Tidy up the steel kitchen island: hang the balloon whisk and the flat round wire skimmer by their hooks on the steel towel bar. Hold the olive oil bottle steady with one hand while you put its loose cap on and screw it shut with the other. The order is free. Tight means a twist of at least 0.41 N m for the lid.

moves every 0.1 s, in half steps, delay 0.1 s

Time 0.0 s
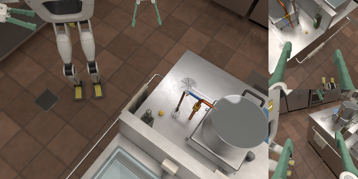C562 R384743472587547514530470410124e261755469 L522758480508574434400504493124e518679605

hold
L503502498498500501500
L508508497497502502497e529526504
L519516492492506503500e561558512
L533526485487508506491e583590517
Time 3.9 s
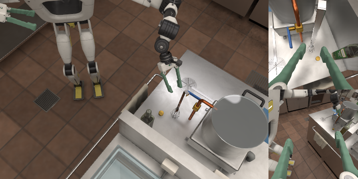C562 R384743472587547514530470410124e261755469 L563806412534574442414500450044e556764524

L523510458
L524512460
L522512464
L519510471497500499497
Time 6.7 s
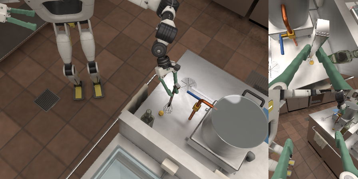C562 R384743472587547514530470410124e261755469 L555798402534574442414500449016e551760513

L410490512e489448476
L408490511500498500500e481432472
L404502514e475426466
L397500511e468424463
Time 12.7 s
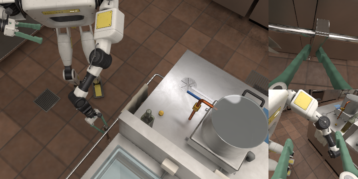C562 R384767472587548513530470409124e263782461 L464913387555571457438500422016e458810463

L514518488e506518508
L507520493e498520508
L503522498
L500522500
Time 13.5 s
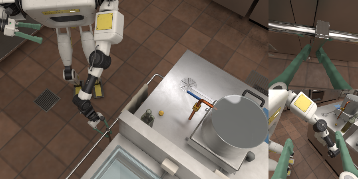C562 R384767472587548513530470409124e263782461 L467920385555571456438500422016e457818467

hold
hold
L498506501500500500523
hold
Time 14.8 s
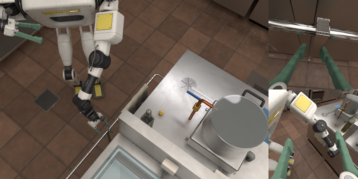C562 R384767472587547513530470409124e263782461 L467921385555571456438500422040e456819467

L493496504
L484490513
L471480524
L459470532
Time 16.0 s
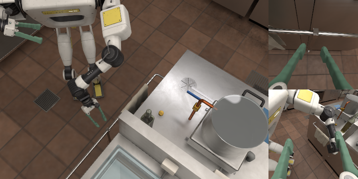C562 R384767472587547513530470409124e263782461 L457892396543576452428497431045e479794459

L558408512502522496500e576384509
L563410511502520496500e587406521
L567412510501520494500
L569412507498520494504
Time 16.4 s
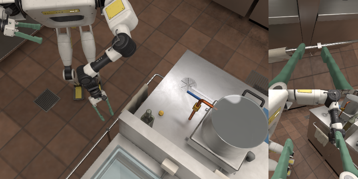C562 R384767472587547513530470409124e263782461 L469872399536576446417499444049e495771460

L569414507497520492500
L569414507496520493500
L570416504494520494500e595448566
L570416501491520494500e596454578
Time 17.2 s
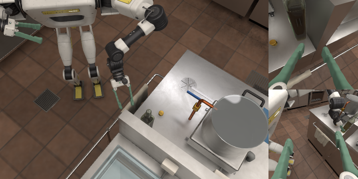C562 R384767472587547513530470409124e263782461 L499835401524567430405504470053e536749489

L567410489482516498500
L564412488480516499500
L559418487480512499500
L550430488481510501500
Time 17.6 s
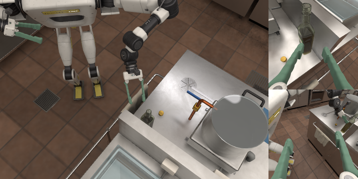C562 R384767472587547513530470409124e263782461 L513816399517557419402502481056e553751511

L535448488484508501500
L522468493490506499500e518526531
L509486496494502499500e509518513
L503494498
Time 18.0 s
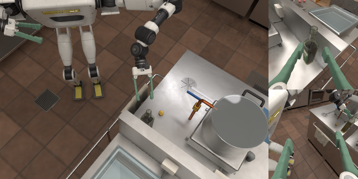C562 R384767472587547513530470409124e263782461 L521805397512548413401501487056e559757523

hold
hold
hold
L500502500
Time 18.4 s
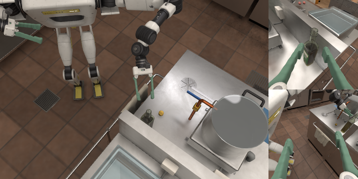C562 R384767472587547513530470409124e263782461 L521804397512547412401501487056e559758524

L501502497
L501504490
L502510477
L504516463501500502500
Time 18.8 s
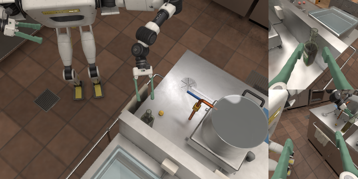C562 R384767472587548513530470409124e263782461 L522804395512547412401501487056e559758523

L507520452501500502496
L507522445
L507522445500500500493
L505516451
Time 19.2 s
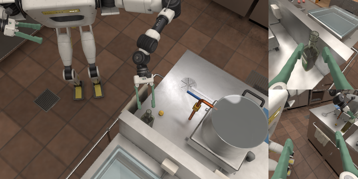C562 R384767472587548513530470409124e263782461 L523809385512548413401500487052e557759516

L504512459498500501497e486498471
L503510469
L503506476
L502504484
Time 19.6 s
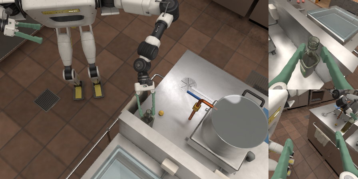C562 R384767472587548513530470409124e263782461 L524811376512547413401499487046e553759509

L502500492
hold
L500500500
L500500500500500500460
L500502500500500500460
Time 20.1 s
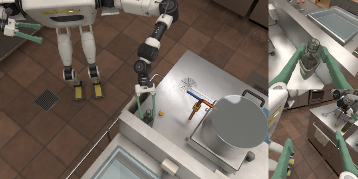C562 R384767472587548513530470409124e263782461 L524812375511547413401499487046e553759508

L500502500500500500460
L500500500500500500463
hold
hold
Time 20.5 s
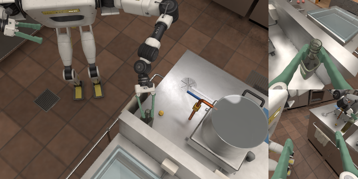C562 R384767472587548513530470409124e263782461 L524812375512547413401499487025e553759508

hold
hold
L499494503
L499486506
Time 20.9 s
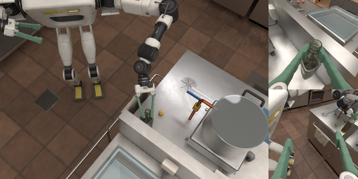C562 R384767472587548513530470409124e263782461 L524812374512547413401500487023e553759507

L499474513
R500502500 L497458521
R503508501 L491452540
R508520497 L483452557500502500500
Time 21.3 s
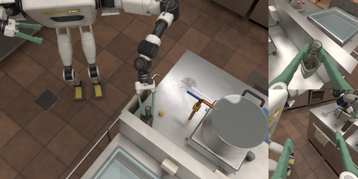C562 R385768471587548513530470409124e263782461 L524807378511547413401499487023e554758510

R518540488 L470464570500502500500e516488542
R530558480503500501497 L455478573500504500500e514490539
R538574474504502499500 L437494568500510500500e511498527
R543582471504504499494 L426504559500514500500e507498517
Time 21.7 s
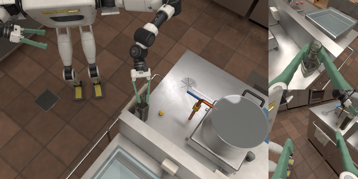C562 R390777468587547514530471409124e265787459 L516801393509547412401500489023e557756518

R545588470506506498500 L419518554500518500500e506506513
R545586470508510497500 L416524551498522501500e508510516
R546588472509514496500 L418536550500526500500e511524517
R547586473509516496494 L421542548500530500500e513532520
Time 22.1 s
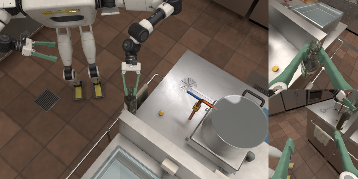C562 R399796462588545513526476406118e270801458 L499806404497547412400499503023e558757522

R547588473510516493500 L426554544500534500500e516540523
R547588473512518492500 L430560542500536500500
R545588474512520492497 L434564542500536500500
R545588474512520492494 L437568539500536500500
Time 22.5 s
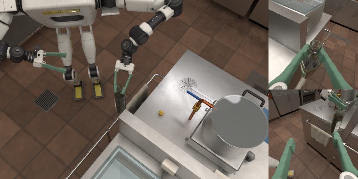C562 R410815456591540506514484402110e276818462 L484818413476547415404500527023e561765526

R545588474510520493500 L441574537500536500500
R544590473510518493500 L444578535500536500500e502532499
R543590474510516493500e517546529 L448580534500536500500e499530491
R542590472508514494500e527562547 L451580535498534501500e496532483
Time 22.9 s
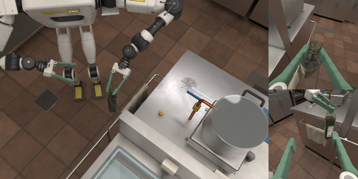C562 R420834451593536498501492400106e282835470 L472835420455548424414500550023e562773527

R538590470506514494500e538570554 L451582535498530501500
R540592473506512494500 L456580534500528500500
R540592471505510497500 L462576533502524499500
R540590471503508498500 L467562527500518500500
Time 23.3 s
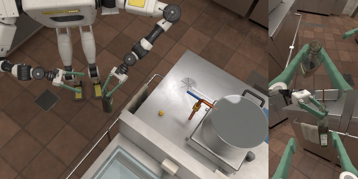C562 R429854445594533492493497400106e288847479 L462853427440547436427500568023e561780522

R540590471503506498500 L478544522500512500500
R539590472 L487524516500508500500
R533580473501504497500 L493508507
R528570477
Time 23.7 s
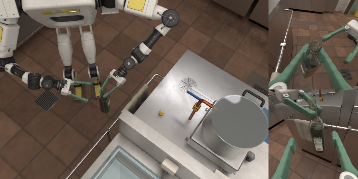C562 R437873439594531490490499401106e297854483 L457862431435547441433500574023e559785519

R520550484
R512530489
R505512497 L501496502
hold
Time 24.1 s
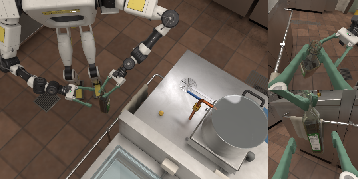C562 R441883436595530489489500401106e304857484 L457862431435547441433500574023e559785518

hold
hold
R506502498
R516504499500502500497
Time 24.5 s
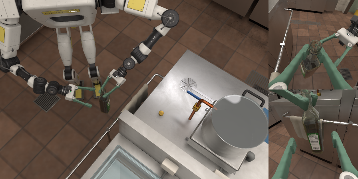C562 R441883436595531489489500401106e304857484 L457862431435547441433500574023e559785518

R532504498
R544508494500500500496
R555510492501500502500
R558510493501502502495
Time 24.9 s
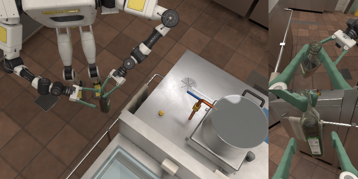C562 R449885435595531489488500401102e310857483 L457862431435547441433500574023e559786518

R553508493
R544508494500500500493
R535504496
R527502497500502500496
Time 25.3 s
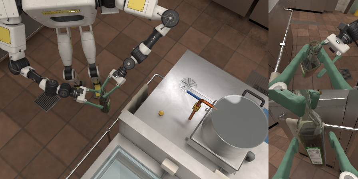C562 R460887433594531489488500401090e320857480 L457862431435547441433500574023e559786518

R518502498
R510502501
hold
hold
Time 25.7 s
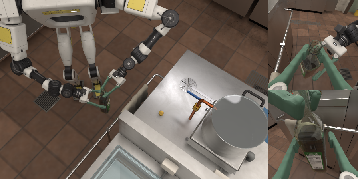C562 R464887433594531488487500401086e325857480 L457862431435547441433500574023e559786518

R500500500500500500460
R500500500500500500460
R500498500500500500460
R498498501500500500460
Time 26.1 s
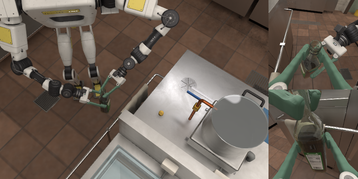C562 R464887433594531488487500401064e325857480 L457862431435547441433499574023e559786518

R498498501500500500490
R500500500500498500490
R500500500500498500490
R500500500500500500490
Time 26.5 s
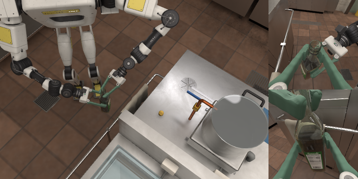C562 R464887433594531488487500401061e325857480 L457862431436547440432500573023e559786518

R500500500500500500490
hold
hold
hold
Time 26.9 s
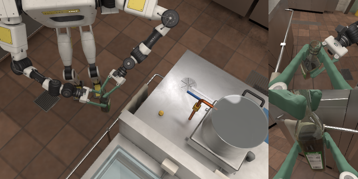C562 R463887433594531487486500401061e324857480 L457862431435547440432500573023e559786518

hold
L499498503501502502527
hold
hold
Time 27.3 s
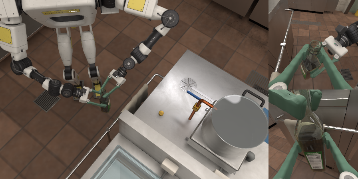C562 R463887433594531487486500401061e324857480 L457862431435547440432500573023e559786518

hold
L501504502502500499500
hold
hold
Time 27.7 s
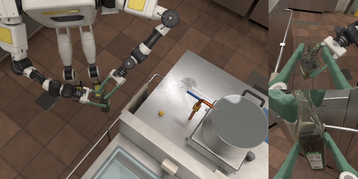C562 R463888433594531488487500401061e325857480 L457862431435547441433500574050e559786518

hold
hold
L506496506
L512490511
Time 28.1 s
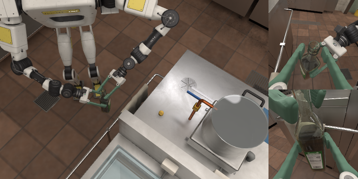C562 R464887433594531488487500401061e325857480 L457862431435547441433500574050e559786518

L524480522
L536472532500498500500
L547472534503494501500
L556474530508488502500
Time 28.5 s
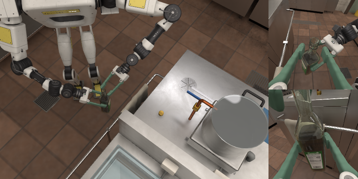C562 R464887433594531488487500401061e325857480 L463857436436547440432500573050e562784526

L564484520514482503500
L568492508517476503500
L568498498519470504500
L565498493519468504500
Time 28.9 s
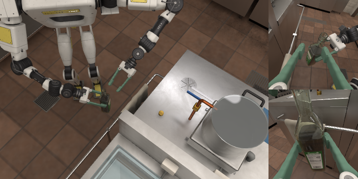C562 R464887433594531488487500401061e325857480 L478854439444552436421491561050e565781541

L563498489521468506500
L560500486522468504500
L557500481522468504500
L554500481521470503503
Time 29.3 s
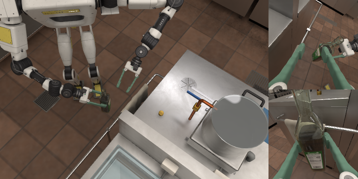C562 R464887433594531488487500401061e325857480 L491854437458561433410480538050e566780547

L553498479519470504500
L552500477521468506500
L551498476521468506500
L550498474522468504500
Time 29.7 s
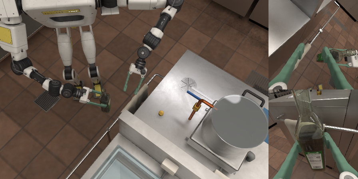C562 R464887433594531488487500401061e325857480 L502854432470569434405471513053e566778544

L545498474522468504500
L544500473522468504500e493474450
L544500473521468503500
L544498473521468503500
